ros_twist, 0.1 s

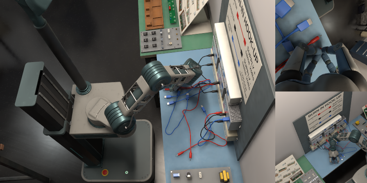R 409 218 26, -45 25 -86, -20 91 37, 7, tips 0 -12 150, 14 0 153, 0 14 153, -14 0 153. Base. Camera 469 -579 1377, -15 48 -87, 99 3 -16

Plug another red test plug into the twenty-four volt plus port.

twist: {linear: {x: 0.000, y: 0.000, z: 0.000}, angular: {x: 0.00, y: 0.00, z: 0.00}}
gripper: {position: 0.037}
thumb: {thumb_x: 0.000, thumb_y: -0.031, thumb_z: 0.014}
index: {index_x: 0.000, index_y: 0.000, index_z: 0.000}
middle: {middle_x: 0.000, middle_y: 0.000, middle_z: 0.000}
ring: {ring_x: 0.000, ring_y: 0.000, ring_z: 0.000}
cmd_vel: {linear: {x: -0.001, y: 0.000}, angular: {z: 0.01}}
